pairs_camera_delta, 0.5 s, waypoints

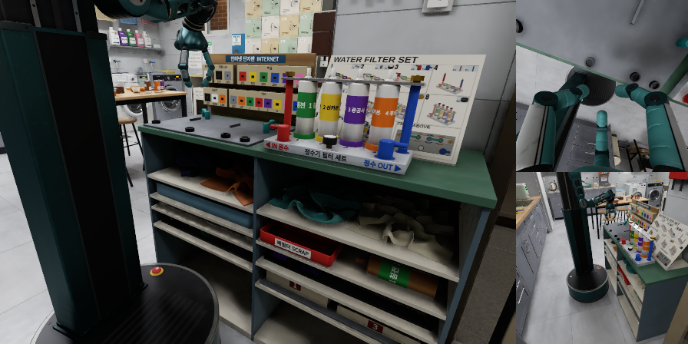R -204 -285 893, -2 94 35, 74 25 -63, 46, tips 0 -32 153, 27 16 152, -27 16 152. Base. Camera 983, 2 -94 -35

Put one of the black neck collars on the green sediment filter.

position x=+1 y=+0 z=+0 rotation rx=+0.0 ry=+0.0 rz=+0.1 grip=+1 thumb thumb_x=+0 thumb_y=+0 thumb_z=+0 index index_x=+0 index_y=+0 index_z=+0 middle middle_x=+0 middle_y=+0 middle_z=+0 | base forward=+0 left=+0 turn_left=+15.3
